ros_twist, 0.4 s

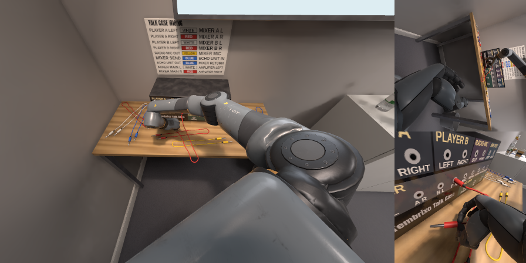R 658 -197 841, 39 -2 -92, -24 -97 -8, 0, tips 17 35 107, 24 52 109, 6 45 64, -13 42 57. L 85 146 786, 21 -96 19, -87 -9 49, 24, tips 16 -27 124, 25 -67 125, 6 -67 125, -14 -67 121. Base. Head -32 52. Camera 114 -40 1489, 52 -33 -79, -54 -84 0

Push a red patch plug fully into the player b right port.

right_twist: {linear: {x: -0.003, y: 0.000, z: 0.250}, angular: {x: 0.01, y: 0.01, z: -0.15}}
right_gripper: {position: 0.000}
right_thumb: {thumb_x: 0.001, thumb_y: 0.013, thumb_z: -0.005}
right_index: {index_x: -0.003, index_y: -0.011, index_z: -0.007}
right_middle: {middle_x: 0.000, middle_y: 0.000, middle_z: 0.000}
right_ring: {ring_x: 0.000, ring_y: 0.003, ring_z: -0.002}
left_twist: {linear: {x: 0.000, y: 0.000, z: 0.000}, angular: {x: 0.00, y: 0.00, z: 0.00}}
left_gripper: {position: 0.024}
left_thumb: {thumb_x: 0.000, thumb_y: 0.000, thumb_z: 0.000}
left_index: {index_x: 0.000, index_y: 0.000, index_z: 0.000}
left_middle: {middle_x: 0.000, middle_y: 0.000, middle_z: 0.000}
left_ring: {ring_x: 0.000, ring_y: 0.000, ring_z: 0.000}
cmd_vel: {linear: {x: 0.000, y: 0.000}, angular: {z: 0.000}}
head: {pan: 0.00, tilt: 0.00}
